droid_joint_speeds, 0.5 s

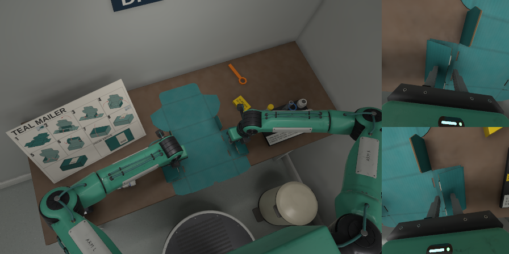R joints 72 51 -100 111 73 -67 63, 503 -224 48, 1 10 -100, -1 -100 -10, 27. L joints 73 28 -100 103 72 -72 78, 505 55 45, -1 -8 -100, -1 -100 8, 38. Torso joints 700. Base. Camera 270 161 1163, 30 -19 -94, -36 -93 8

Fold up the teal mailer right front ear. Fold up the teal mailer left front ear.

[0.09, 0.21, 0.02, 0.45, -0.04, -0.20, 0.22, 0.36, 0.12, 0.11, 0.01, 0.46, 0.00, -0.19, 0.33, 0.36, 0.000, 0.000, 0.000, 0.000]
